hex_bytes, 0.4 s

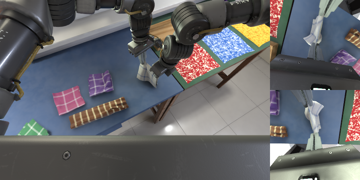R 103 505 350, -14 97 18, 76 -1 65, 3. L 39 505 428, 11 99 -11, -76 2 -65, 3. Base. Head 0 62. Camera 1408, 0 88 47, 100 0 0

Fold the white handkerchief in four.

93591D7C987481E49FF237358247608CF7D84BAF59800800800800800
